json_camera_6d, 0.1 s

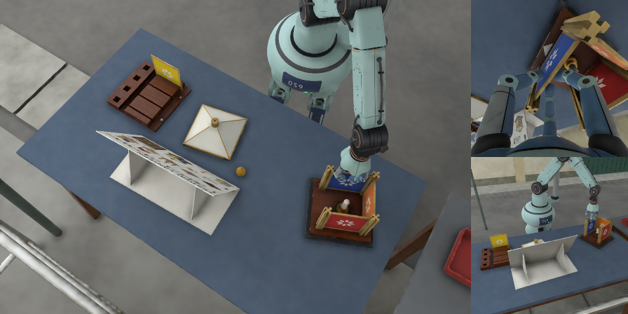R 353 55 1365, 0 44 90, -14 89 -44, 18, tips 0 -19 147, 14 8 146, -14 9 146. Base. Camera 1404, 0 -45 -89
{"arm": {"position": [0.353, 0.055, 1.365], "rotation": [0.991, 0.120, -0.063, -0.136, 0.890, -0.435], "gripper": 0.018, "thumb": [0.000, -0.019, 0.147], "index": [0.014, 0.008, 0.146], "middle": [-0.014, 0.009, 0.146]}, "base": [0.000, 0.000, 0.000]}

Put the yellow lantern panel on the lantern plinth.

{"arm": {"position": [0.353, 0.055, 1.364], "rotation": [0.991, 0.120, -0.063, -0.136, 0.890, -0.435], "gripper": 0.020, "thumb": [0.000, -0.018, 0.147], "index": [0.015, 0.009, 0.147], "middle": [-0.016, 0.009, 0.147]}, "base": [0.000, 0.000, 0.000]}
